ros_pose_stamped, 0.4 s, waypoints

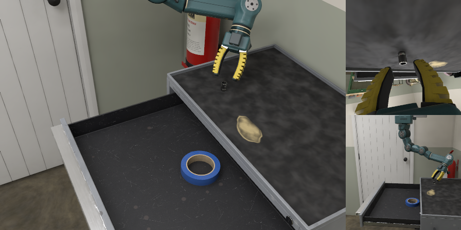R 313 -359 155, -55 -41 -73, 64 -77 -5, 45. Base. Camera -286 -1164 812, 35 69 -64, 89 -45 0
pose: {position: {x: 0.3133, y: -0.3588, z: 0.1546}, orientation: {x: 0.871, y: 0.324, z: -0.355, w: 0.103}}
gripper: {position: 0.0452}
base: {forward: 0.0000, left: 0.0000, turn_left: 0.000}

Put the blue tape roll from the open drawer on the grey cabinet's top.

pose: {position: {x: 0.2794, y: -0.3780, z: 0.1706}, orientation: {x: 0.921, y: 0.222, z: -0.300, w: 0.111}}
gripper: {position: 0.0442}
base: {forward: -0.0001, left: 0.0000, turn_left: 0.000}
